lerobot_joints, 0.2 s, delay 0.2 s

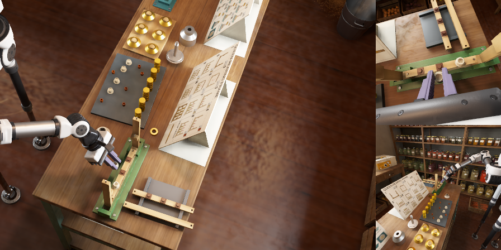R joints 82 107 -105 126 -116 46 60, 727 -149 905, 57 -2 -82, -2 -100 0, 18. Torso joints 639. Base. Camera 1015 -739 2404, -6 49 -87, 94 32 12
{"j1.pos": 81.9, "j2.pos": 107.3, "j3.pos": -104.6, "j4.pos": 126.1, "j5.pos": -116.3, "j6.pos": 45.9, "j7.pos": 60.3, "grip.pos": 16, "t1.pos": 638.7, "forward.pos": 0.0, "left.pos": 0.0, "turn_left.pos": 0.0}

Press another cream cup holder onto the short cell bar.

{"j1.pos": 78.2, "j2.pos": 105.6, "j3.pos": -105.8, "j4.pos": 120.7, "j5.pos": -115.5, "j6.pos": 45.3, "j7.pos": 57.8, "grip.pos": 8, "t1.pos": 638.8, "forward.pos": 0.0, "left.pos": -0.1, "turn_left.pos": 0.0}
